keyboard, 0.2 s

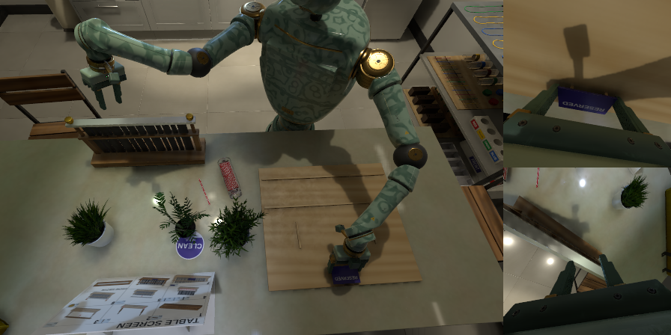R -447 637 586, -18 96 -23, -57 -29 -77, 45. L 363 988 120, 2 92 -38, 100 0 6, 99. Base. Camera 1013, 2 88 48, 100 -2 0

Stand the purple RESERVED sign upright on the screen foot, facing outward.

R> a2 r31 s25 k3 q16 j10 L> x10
